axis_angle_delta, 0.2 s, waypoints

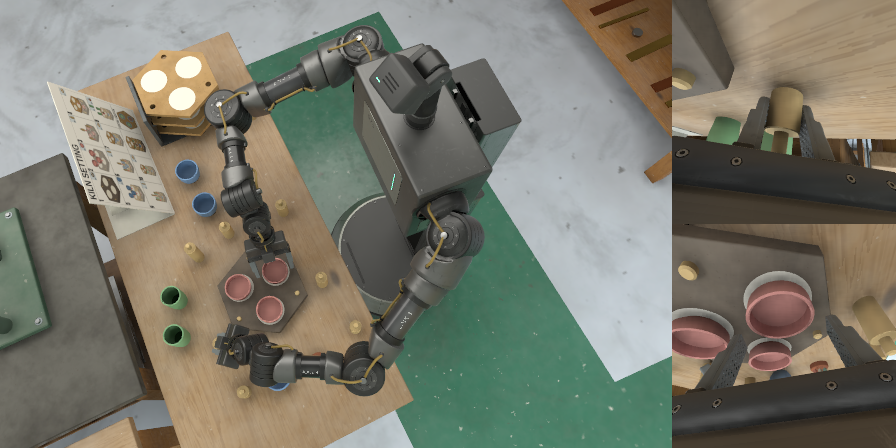R 477 76 76, 4 43 -90, -100 9 0, 89. L 697 213 26, 50 -35 -79, 58 82 0, 33. Base. Camera 420 487 1495, -11 -31 -94, -93 37 -2

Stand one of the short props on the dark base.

right position: -1.5 2.1 4.1; rotation: 1.00 -0.07 -0.02 3.3
left position: -0.4 -0.5 3.5; rotation: 0.00 0.01 -1.00 1.8; gripper: 0.0
base: 0.0 0.0 0.0
